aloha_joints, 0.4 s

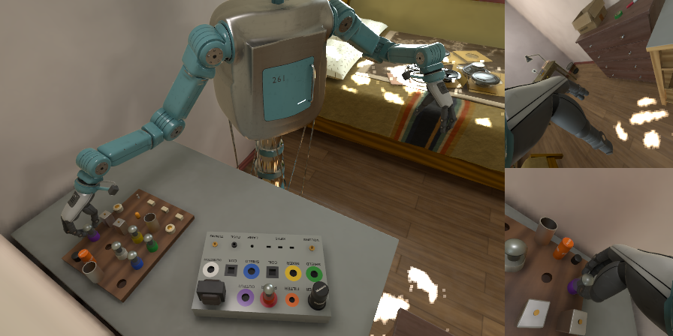R joints -11 28 64 84 16 -67 16, 166 -746 78, 1 0 -100, 28 -96 0, 21, tips 15 30 124, 24 66 125, 7 67 125. L joints -9 55 18 122 51 -75 17, 397 423 206, 0 0 -100, -100 0 0, 96, tips 15 12 123, 21 -106 124, 4 -106 125. Torso joints 435. Base. Camera 862 -517 816, -64 32 -70, 47 88 -3
[-0.156, 0.962, 0.315, 2.123, 0.888, -1.302, 0.294, 1.00, 0.015, 0.012, 0.123, 0.021, -0.106, 0.124, 0.004, -0.106, 0.125, -0.200, 0.495, 1.116, 1.469, 0.285, -1.162, 0.276, 0.22, 0.015, 0.030, 0.124, 0.024, 0.066, 0.125, 0.007, 0.067, 0.125, 0.435, 0.000, 0.000, 0.000]

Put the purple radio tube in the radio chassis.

[-0.156, 0.962, 0.315, 2.123, 0.889, -1.302, 0.294, 1.00, 0.015, 0.012, 0.123, 0.021, -0.106, 0.124, 0.004, -0.106, 0.125, -0.214, 0.518, 1.129, 1.565, 0.305, -1.268, 0.291, 0.05, 0.019, 0.062, 0.110, 0.021, 0.049, 0.119, 0.005, 0.049, 0.117, 0.435, 0.000, 0.000, 0.000]
